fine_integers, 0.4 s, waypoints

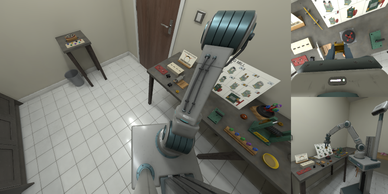R 506 -371 1054, 11 -28 -95, -94 -35 -1, 28. Base. Camera -6 144 1565, 53 -4 -85, -8 -100 0
50566,-37143,105412,24251,-16807,3801,2786,0,0,0

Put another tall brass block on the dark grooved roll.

50469,-37150,105497,24250,-16806,3832,128,-10486,1122,-2198
